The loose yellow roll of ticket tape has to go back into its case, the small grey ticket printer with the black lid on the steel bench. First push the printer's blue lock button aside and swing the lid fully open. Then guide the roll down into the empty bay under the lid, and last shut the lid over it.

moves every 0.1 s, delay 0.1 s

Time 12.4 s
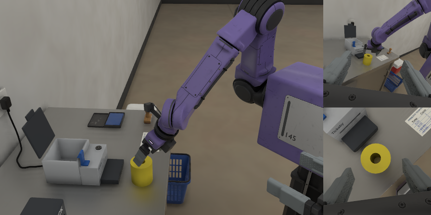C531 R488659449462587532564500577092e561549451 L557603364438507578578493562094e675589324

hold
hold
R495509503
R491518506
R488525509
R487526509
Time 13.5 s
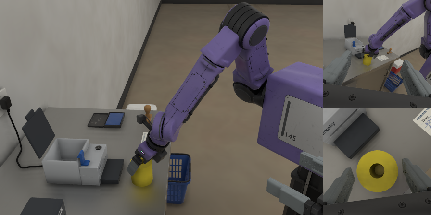C531 R481672453462587532564500577092e551557444 L557603364438507578578493562094e675589324

R500500500500500500460
R500500500500500500460
R500500500500500500460
R500500500500500500490
R500500500500500500490
R500500500500500500490
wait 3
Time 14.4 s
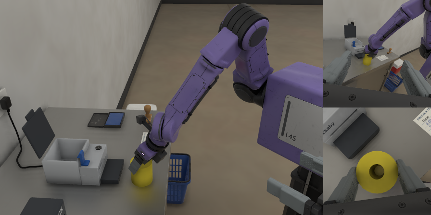C531 R481672453462587532564500577071e551557443 L557603364438507578578493562094e675589324

hold
R498488501
R496475501
R491461501500498501500
R486453502500497501500
R476452504500493500500
R466455505500490500500
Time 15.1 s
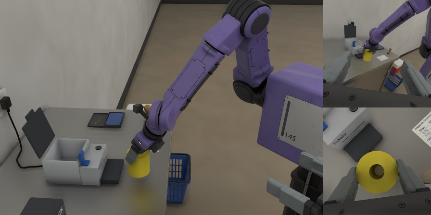C531 R478661454461586531562500579071e554551452 L557603364438507578578493562094e675589324

R457461507500487500500
R452465507500485501500
R449470507500483501500
R448474507500482501500
R446479508500482500500
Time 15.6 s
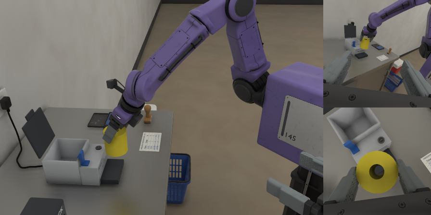C531 R459643457456587522544500590071e547547471 L557603364438507578578493562094e675589324

R445484507500482500500
R443490507500481501500
R443496507499482501500
R449506507499486501500
R456515506500490501500
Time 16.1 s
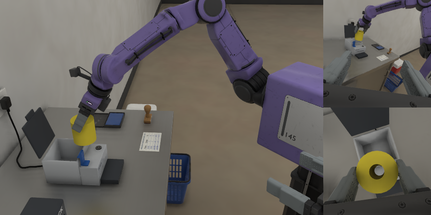C531 R433636460452587509516500599071e530555488 L557603364438507578578493562094e675589324

R468519505
R479517503500498501500
R490510500
hold
hold
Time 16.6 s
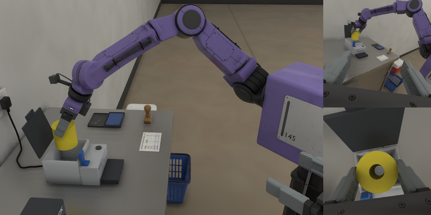C531 R419643463451587504508500600071e519566491 L557603364438507578578492562094e675589324

hold
hold
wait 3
R501499499
hold
hold
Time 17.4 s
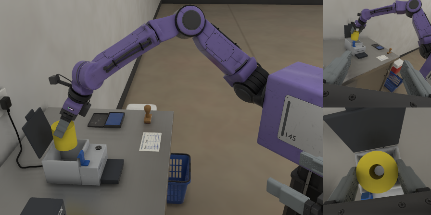C531 R419643463450587504508500600071e519566490 L557603364438507578578493562094e675589324

R501499500
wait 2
R500510499
R500522498
R500535499
R500540499
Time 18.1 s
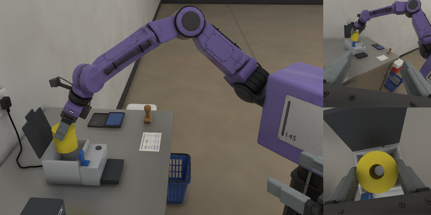C531 R419647462450587504508500600071e518567489 L557603364438507578578493562094e675589324

R500540500500499500500
R501537500
R501529501
R502521500
R501515500
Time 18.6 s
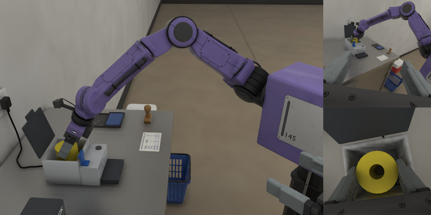C531 R419665462450587504507500600071e513573486 L557603364438507578578493562094e675589324

R501513500500500500510
R501509500500500500506
R501504500
hold
hold
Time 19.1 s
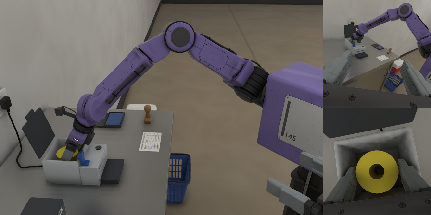C531 R419670462450587504507500600077e511575484 L557603364438507578578493562094e675589324

hold
R503488500
R506475500499501500500
R506465500497504501500
R503464500494509501500
R497469500491513501500
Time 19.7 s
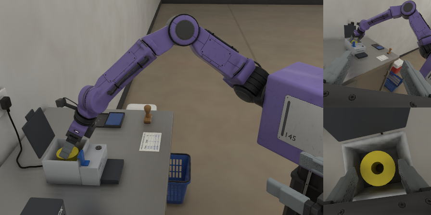C531 R421661462450586503510502599077e515570486 L557603364438507578578493562094e675589324

R491475501489515502500
R488478501488516502500
R488479501488517502500
R489477501488517502500
R490478502488517502500
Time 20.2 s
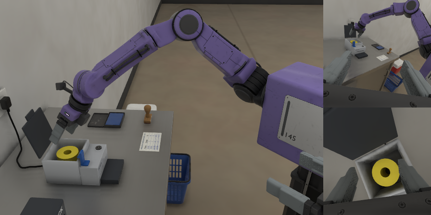C531 R417649463448585500534521592077e517567487 L557603364438507578578493562094e675589324

R490478502488516502500
R489478502488516502500
R489479502488516502500
R488479502488517502500
R488480501488517502500
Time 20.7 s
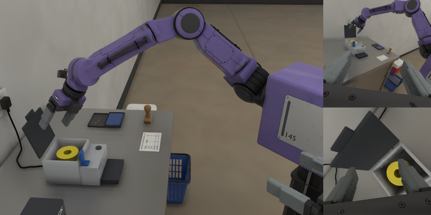C531 R412639463445583498555538574077e518566487 L557603364438507578578493562094e675589324

R487480501488517502496
R486482501488516502500
R485483501488516502496
R483485501488517502500
R481487501489517502494
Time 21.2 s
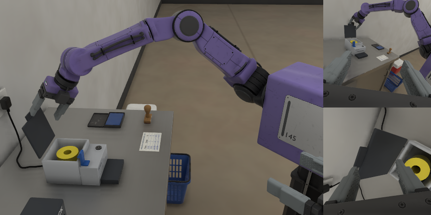C531 R405631464442581497571552548069e517567485 L557603364438507578578493562094e675589324

R480491501489516502500
R481496501490514502500
R483507501492510501500
R486518501495507499497
R495522500498503498500
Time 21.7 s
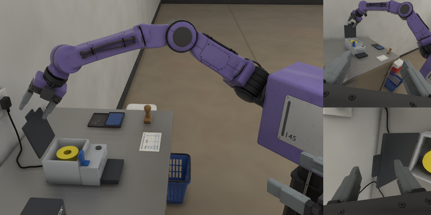C531 R397629465439580498577559522060e512573481 L557603364438507578578493562094e675589324

R505520498500501497496
R519512498
R530504497500500499494
R542502497501500499500
R548502497502501499490
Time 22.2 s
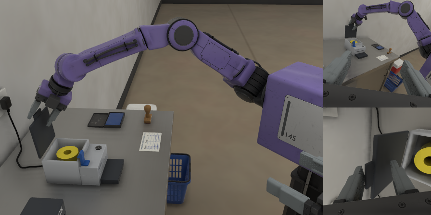C531 R403636464442581498579558520050e513572481 L557603364438507578578493562094e675589324

R550509497503502501500
R549517498503502503500
R545527499503502504500
R538533499503502503496
R529537499
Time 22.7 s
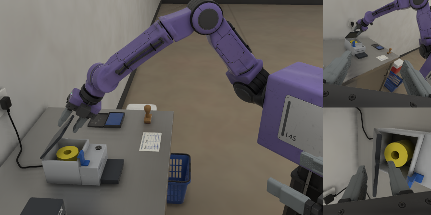C531 R425643462438579503577560520037e529557474 L557603364438507578578493562094e675589324

R521536499501501498500
R515531500500500495500
R511526500499500493500
R508521500499500493500
R505518500499500493500
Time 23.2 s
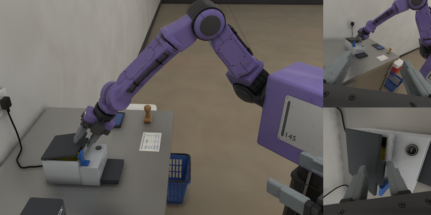C531 R433657462443582504581556520037e529558467 L557603364438507578578493562094e675589324

R504516500500500493500
R503514500500500494500
R502510500500500496500
R501504500
R501503500500500499497
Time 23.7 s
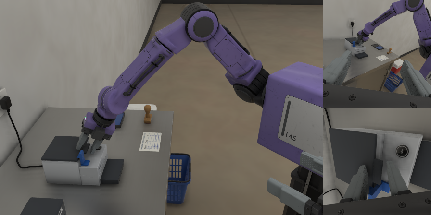C531 R435663462449586504585549519037e525560470 L557602364438507578578493562094e675589324

hold
hold
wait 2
R507493500
R513482499501498499511
R517469494503495501500
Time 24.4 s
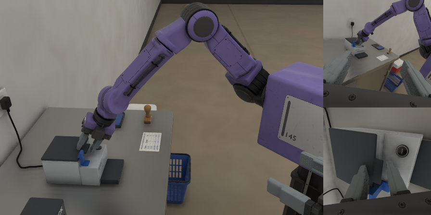C531 R436663462450586504585549519034e526560470 L557603364438507578578493562094e675589324

R519464490506491503523
R518466486509488504500
R515470484511486505515
R512473482512485505500
R511474482511485505512
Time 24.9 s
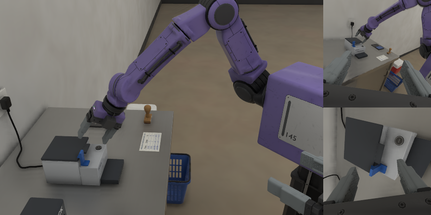C531 R443648457445583505579550536076e539551468 L557602364438507578578493562094e675589324

R511474483510486505500
R511476485510487505506
R509481488508489504500
R507487491506492503500
R503493495
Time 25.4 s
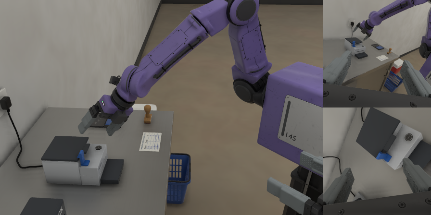C531 R449637449437578505564548560094e550547465 L557603364438507578578493562094e675589324

R501497498501498501500
hold
hold
hold
hold
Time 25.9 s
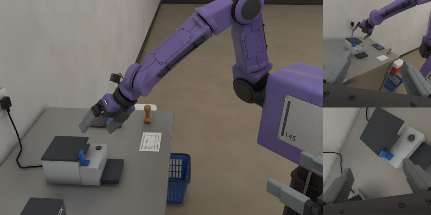C531 R449635448436576505561547564094e552547464 L557603364438507578578493562094e675589324

hold
hold
hold
hold
hold
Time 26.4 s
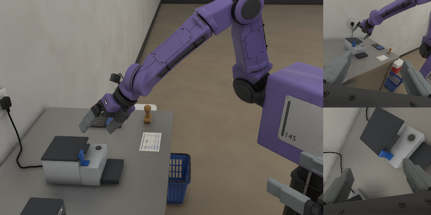C531 R449635448436576505561547564094e552547464 L557603364438507578578493562094e675589324

hold
hold
hold
hold
hold
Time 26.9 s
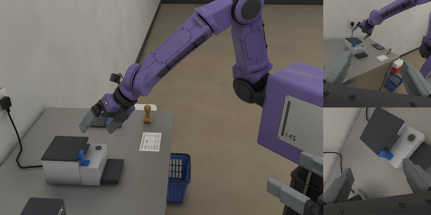C531 R449635448436576505561547564094e552547464 L557603364438507578578493562094e675589324

done
